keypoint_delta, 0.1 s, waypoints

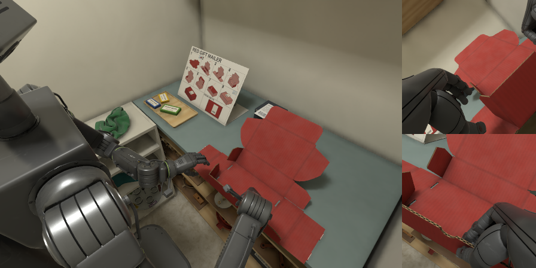R 100 661 334, -37 91 16, 69 16 71, 0, tips 13 27 103, 17 36 103, 4 37 103, -11 38 102, -23 40 92. L -35 625 450, 51 81 28, -71 58 -39, 41, tips 13 -15 104, 18 -73 105, 4 -64 105, -10 -64 102, -23 -64 92. Base. Camera 1488, -4 70 72, 100 6 0

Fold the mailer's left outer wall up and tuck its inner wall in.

R505504505493498492493500492t504533484i497479486m500491494r500499500l500501501 L463554487534471540501475530t501489499i500508500m500503500r500503500l500502500 B500500500
